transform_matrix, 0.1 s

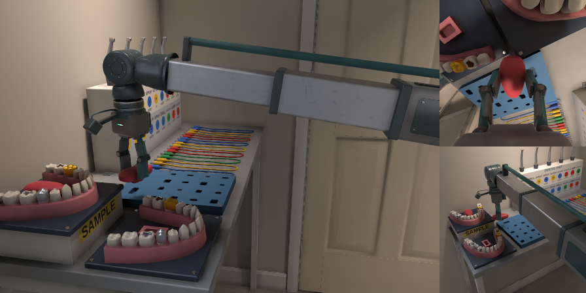R 881 -37 950, 0 0 -100, 91 -42 0, 44. Base. Camera 538 674 1241, 19 -94 -30, -98 -20 -1
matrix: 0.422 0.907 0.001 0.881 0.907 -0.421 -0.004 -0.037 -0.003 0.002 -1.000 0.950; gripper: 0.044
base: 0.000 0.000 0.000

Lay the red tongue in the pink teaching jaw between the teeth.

matrix: 0.852 0.524 -0.001 0.840 0.524 -0.852 -0.004 0.022 -0.003 0.002 -1.000 0.952; gripper: 0.040
